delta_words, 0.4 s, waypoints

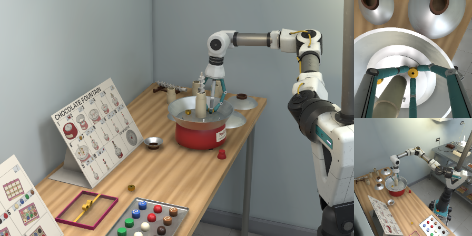R 144 953 2173, -8 100 -3, 82 5 -57, 25, tips 0 -18 199, 17 9 199, -17 10 199. Base. Camera 1078, 0 42 91, 100 0 0

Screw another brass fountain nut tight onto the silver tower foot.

R right 0 open 8t500495500i503503500m497501500 B500500500
